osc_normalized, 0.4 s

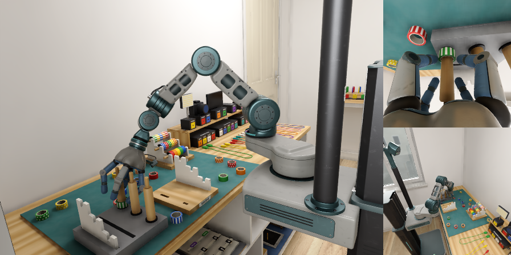R 518 353 878, 7 58 -81, -63 66 41, 65, tips 0 -43 158, 43 0 158, 0 41 157, -42 0 157. Base. Camera -181 799 1294, 61 -75 -26, -78 -62 -7

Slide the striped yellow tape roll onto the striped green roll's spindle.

[-0.002, -0.001, 0.518, 0.000, 0.000, 0.000, 0.18, 0.000, 0.000, 0.000, 0.000, 0.000, 0.000, 0.000, 0.000, 0.000, 0.000, 0.000, 0.000, 0.000, 0.000, 0.000]
